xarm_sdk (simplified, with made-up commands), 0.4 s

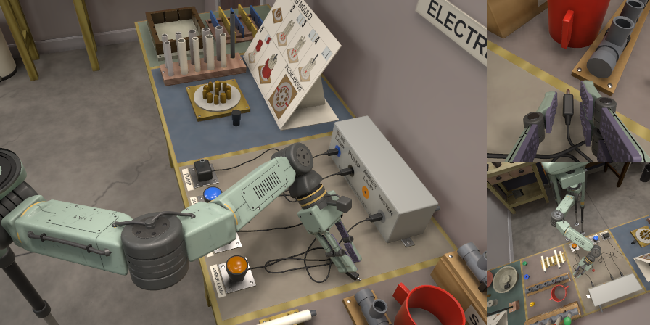R 877 -236 46, 32 -70 -65, -87 -48 9, 26. Base. Camera 491 -636 849, 23 66 -71, 95 -32 1
arm.set_servo_cartesian([877.4, -236.4, 45.8, 172.1, -49.3, -55.3])
arm.set_gripper_position(184)
base.move(0.0, 0.0, 0.0)

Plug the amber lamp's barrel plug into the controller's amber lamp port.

arm.set_servo_cartesian([877.3, -238.3, 28.3, 172.1, -49.3, -55.3])
base.move(0.1, 0.0, 0.0)
